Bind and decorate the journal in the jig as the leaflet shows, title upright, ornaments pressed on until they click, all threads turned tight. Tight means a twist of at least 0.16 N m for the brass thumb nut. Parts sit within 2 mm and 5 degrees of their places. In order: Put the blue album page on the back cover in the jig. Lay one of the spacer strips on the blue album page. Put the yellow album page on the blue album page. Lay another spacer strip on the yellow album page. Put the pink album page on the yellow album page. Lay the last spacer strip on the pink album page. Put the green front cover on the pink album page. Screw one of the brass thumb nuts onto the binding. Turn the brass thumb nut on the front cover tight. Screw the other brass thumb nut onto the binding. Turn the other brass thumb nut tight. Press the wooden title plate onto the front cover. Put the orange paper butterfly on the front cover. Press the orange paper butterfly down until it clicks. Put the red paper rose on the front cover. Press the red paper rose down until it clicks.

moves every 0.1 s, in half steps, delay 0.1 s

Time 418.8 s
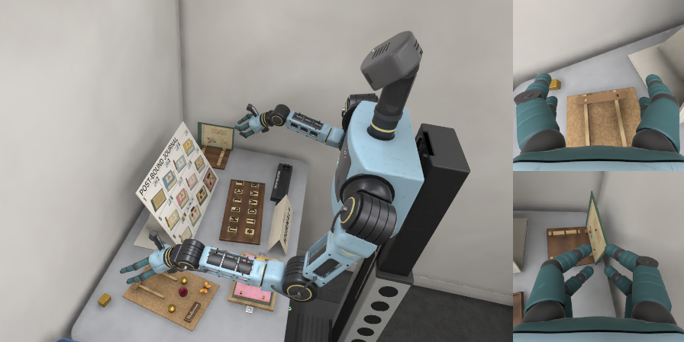C541 R503735588432561540535479591016t519484631i519516631m481516631r481485631e610706533 L436754419430564532547509588112t518572628i519429628m481429628r481571628e550713385

L492528502
L500516500503496499500
hold
L503502499500500500500
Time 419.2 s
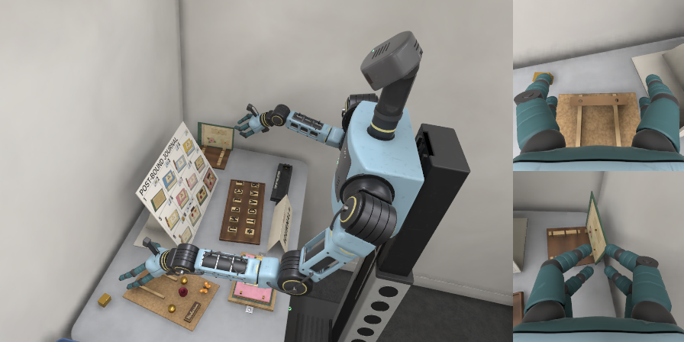C541 R503735588432561540535479591016t519484631i519516631m481516631r481485631e610706533 L434758420430564532541500591112t518572628i519429628m481429628r481571628e547711388

hold
hold
L498504499500500500500
L497512501500498500500
